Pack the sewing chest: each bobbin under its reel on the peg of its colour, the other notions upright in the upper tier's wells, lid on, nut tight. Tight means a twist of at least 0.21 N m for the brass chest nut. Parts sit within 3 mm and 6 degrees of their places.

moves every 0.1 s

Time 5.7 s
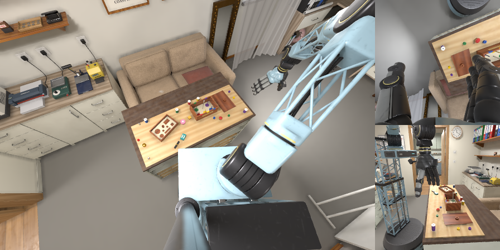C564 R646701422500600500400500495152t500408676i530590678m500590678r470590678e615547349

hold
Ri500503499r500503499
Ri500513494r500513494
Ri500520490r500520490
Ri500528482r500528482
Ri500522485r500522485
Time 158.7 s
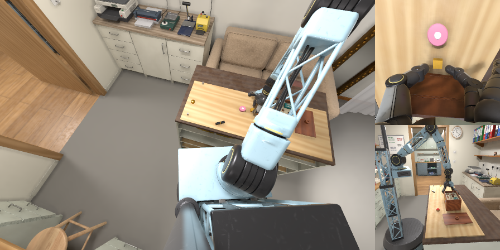C564 R627723397500600500520500598035t500469676i530625657m500528678r470622659e597547361

R500514500t500505500m500495500
R500510500t500505500m500495500
R500506500t500505500m500495500
Rt500505500m500495500
R500501500t500501500m500499500
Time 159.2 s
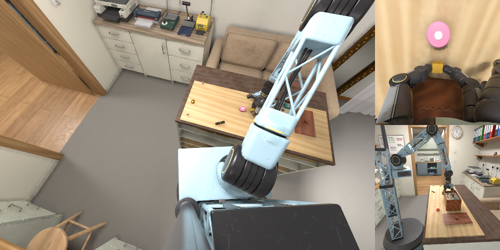C564 R627728396500600500519500598023t500476676i530625657m500522678r470622660e598551363

Rt500502499i500496503m500495498r500501499
Ri500494505r500498501
Rt500503499i500494505m500494498r500497502
Ri500495504r500498502
Ri500494504
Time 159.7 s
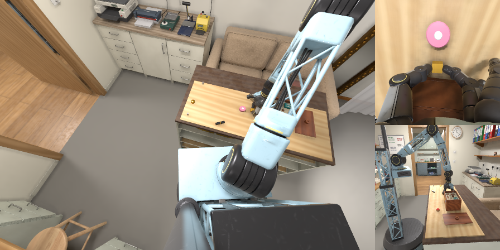C564 R627728396500600500519500598023t500475676i530618662m500521678r470615665e598551363

Ri500494504r500502498
hold
hold
R500491500i500498502
R500481500
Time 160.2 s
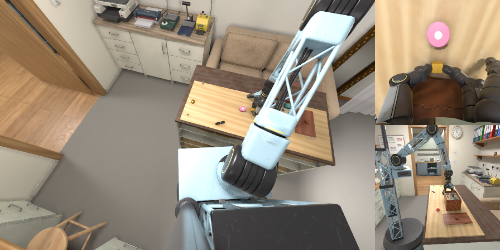C564 R627726396500600500519500598023t500475676i530613666m500521678r470612668e598550363

R501465499500502500500t500504499i500498502r500505496
R502454498499504500500
R507444497499507499500
R511441495499511499500
R518442492500518499500
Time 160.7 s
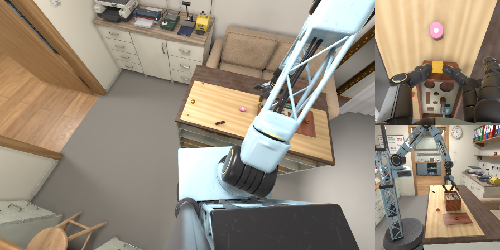C564 R631701395501600500531499595022t500476676i530611667m500521678r470612667e589534353

R525445490500524499500
R533452487499532499500e480480485
R539460485499539498500
R544473483500543497500
R547484481500545497500
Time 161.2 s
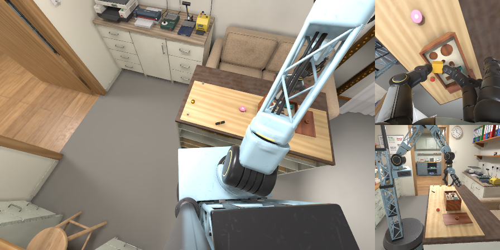C564 R649681388504600499581497559022t500476676i530611667m500521678r470612667e581524345

R547497480501545497500
R546507482501545496500
R545520482502544496500
R543529483502542496500
R535537486502533496500
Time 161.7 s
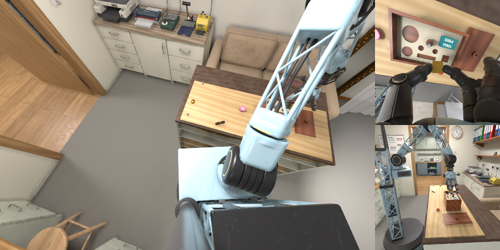C564 R671689378508600497599492486022t500476676i530611668m500521678r470612667e587535354

R524539491502522497500
R512532494501512498500
R505521497
R501509500
R499503500500500499500
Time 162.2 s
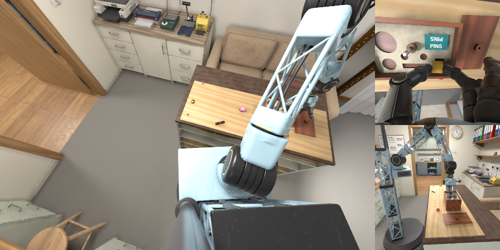C564 R676700376509599497595490471022t500476676i530611668m500521678r470612667e594545360

hold
hold
hold
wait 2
R498504500500499500500
R498508500
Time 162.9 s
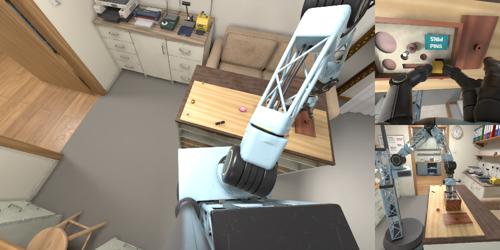C564 R676701376510599497595489471022t500476676i530611668m500521678r470612667e593545361

R498508500
R500505500
R500503500
R500503500
hold
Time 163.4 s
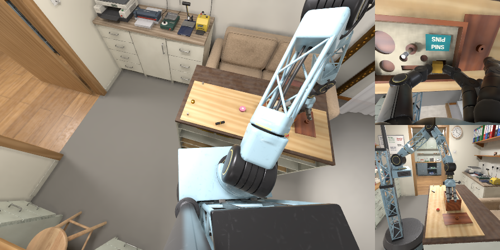C564 R675704376510599497595489471022t500476676i530611668m500521678r470612667e595546362

hold
hold
R499500500500500499500t500502500m500497500r500502498
R499500500500500498500t500501500m500499500r500501500
R499499500500500498500t500499500m500501500
